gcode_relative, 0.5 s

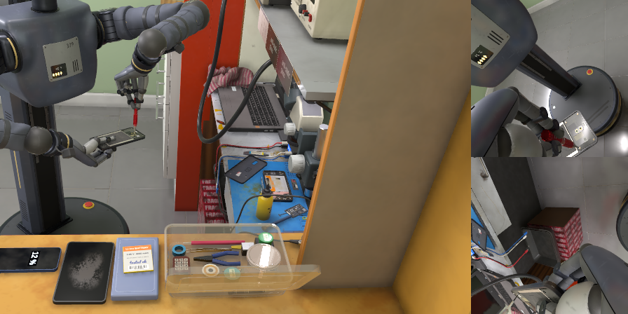R 391 -48 910, 8 99 14, 18 13 -98, 2, tips 15 37 124, 21 54 125, 4 53 126, -11 49 120, -27 49 109. L 415 24 1021, 13 -8 -99, 98 -13 14, 0, tips 15 -41 125, 25 -54 127, 6 -49 124, -10 -42 58, -21 -41 53. Camera 1371 -853 1711, -47 69 -55, 78 61 10

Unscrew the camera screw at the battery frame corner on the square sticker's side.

T1 G91 G1 X0.0 Y0.0 Z0.0 A0.0 B0.0 C0.0 S0.0
T2 G91 G1 X2.6 Y-1.7 Z0.0 A0.5 B2.7 C19.2 S0.0
